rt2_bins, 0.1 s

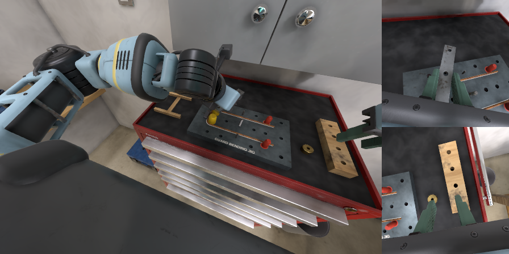R 477 -265 96, 36 0 -93, -1 -100 0, 37. L 537 38 81, 68 -31 -66, -45 -89 -5, 25. Base. Camera 186 28 341, 59 23 -77, 37 -93 0

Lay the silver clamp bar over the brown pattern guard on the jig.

0 128 128 128 128 128 128 168 122 120 127 127 131 142 255 128 128 128
